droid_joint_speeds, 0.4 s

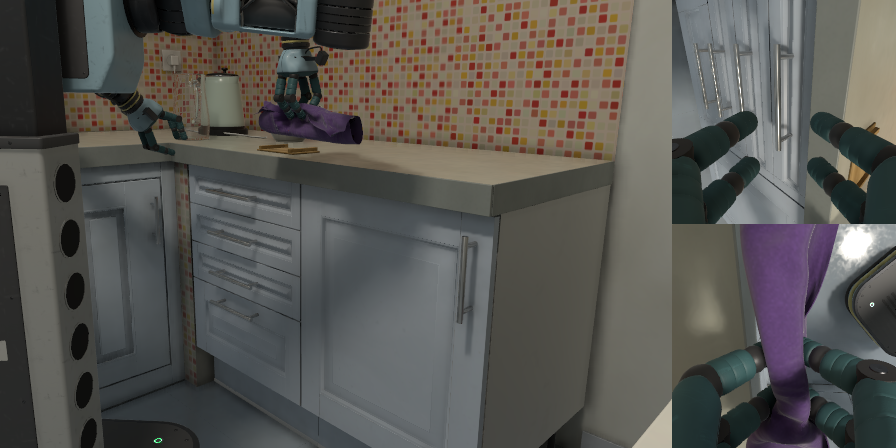R joints 119 106 -110 132 -94 100 70, 323 -406 744, 5 -6 -100, -74 67 -8, 0, tips 19 -5 129, 19 11 129, -19 11 130, -19 -5 129. L joints 89 25 -110 104 -141 40 65, 523 -55 659, 53 -48 -70, 51 -47 72, 35, tips 19 25 131, 19 -26 131, -19 -26 131, -19 25 131. Torso joints 634. Base. Camera -917 -548 784, 97 5 -22, 5 -100 1

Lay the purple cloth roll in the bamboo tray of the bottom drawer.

[-0.08, -0.40, 0.01, 0.20, 0.10, -0.15, 0.54, 1.00, 0.000, 0.000, 0.000, 0.000, 0.000, 0.000, 0.000, 0.000, 0.000, 0.000, 0.000, 0.000, 0.00, 0.00, 0.00, 0.00, 0.00, 0.00, 0.00, 0.69, 0.000, 0.000, 0.000, 0.000, 0.000, 0.000, 0.000, 0.000, 0.000, 0.000, 0.000, 0.000, 0.000, 0.000, 0.000, 0.000]
